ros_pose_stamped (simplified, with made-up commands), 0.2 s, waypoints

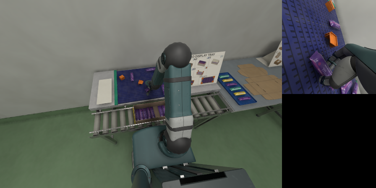R 565 5 879, 16 -32 -93, 89 45 0, 29, tips 15 23 124, 21 67 125, 4 67 125. Base. Head -7 56. Camera 11 164 1610, 56 -7 -83, -12 -99 0
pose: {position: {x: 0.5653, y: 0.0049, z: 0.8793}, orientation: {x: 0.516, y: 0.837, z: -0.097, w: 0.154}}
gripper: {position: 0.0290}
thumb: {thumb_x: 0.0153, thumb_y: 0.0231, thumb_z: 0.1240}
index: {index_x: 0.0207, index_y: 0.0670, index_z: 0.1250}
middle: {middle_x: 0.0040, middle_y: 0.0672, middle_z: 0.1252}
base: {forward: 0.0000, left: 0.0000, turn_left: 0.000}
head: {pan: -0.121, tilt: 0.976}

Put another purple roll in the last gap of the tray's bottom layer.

pose: {position: {x: 0.5646, y: 0.0046, z: 0.8994}, orientation: {x: 0.520, y: 0.835, z: -0.097, w: 0.149}}
gripper: {position: 0.0143}
thumb: {thumb_x: 0.0169, thumb_y: 0.0393, thumb_z: 0.1203}
index: {index_x: 0.0205, index_y: 0.0574, index_z: 0.1227}
middle: {middle_x: 0.0042, middle_y: 0.0625, middle_z: 0.1236}
